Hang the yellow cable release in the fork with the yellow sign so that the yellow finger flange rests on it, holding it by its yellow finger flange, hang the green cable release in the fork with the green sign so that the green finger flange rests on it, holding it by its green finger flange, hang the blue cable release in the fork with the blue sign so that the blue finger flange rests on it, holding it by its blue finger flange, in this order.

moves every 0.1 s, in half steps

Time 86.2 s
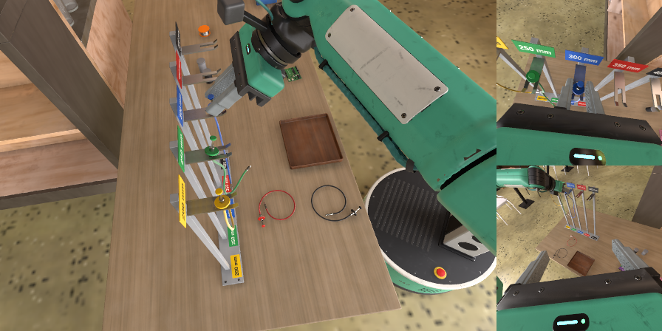C560 R561541446442553438427501569110e642585511 L474589334427568490486499599021e555553256

L537496505503500476500
L544496506502500470500
L540496506502500474500
L530496505502500483500e499488507
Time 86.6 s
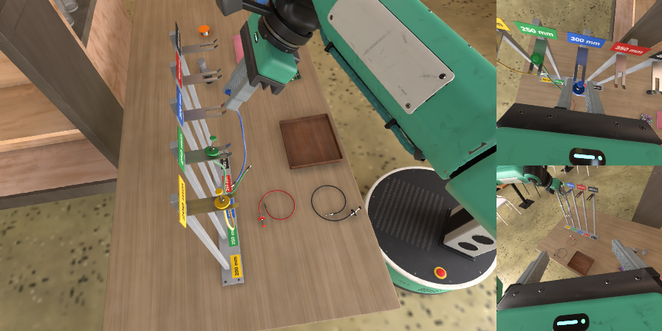C560 R560541446442553438427501569110e642585511 L481588335441581492486500599021e556551256

L517498502
L507498501501500497500
hold
hold
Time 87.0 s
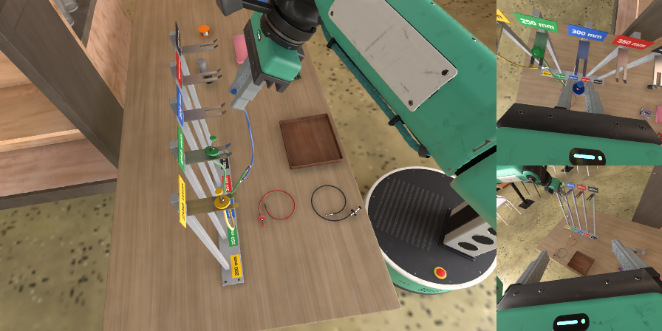C560 R561541446442553438427501569110e642585511 L483588335445583493486499599021e556550256

hold
hold
hold
hold
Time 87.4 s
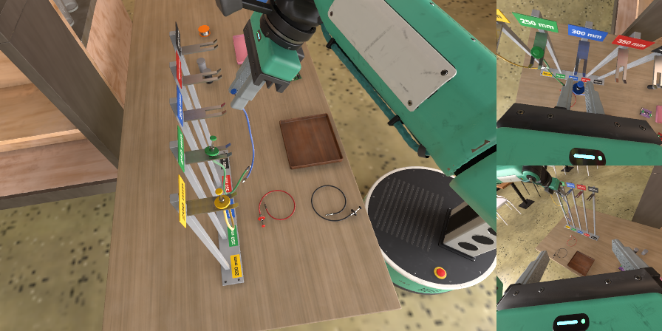C560 R561541446442553438427501569110e642585511 L483588335445583493486499599021e556550256

hold
hold
hold
hold
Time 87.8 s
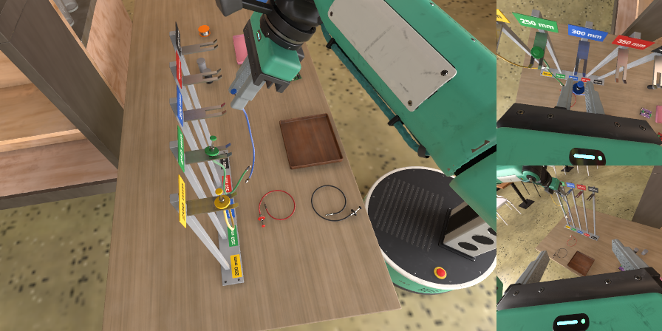C560 R561541446442553438427501569110e642585511 L483588335445583493486499599021e556550256

hold
hold
hold
hold
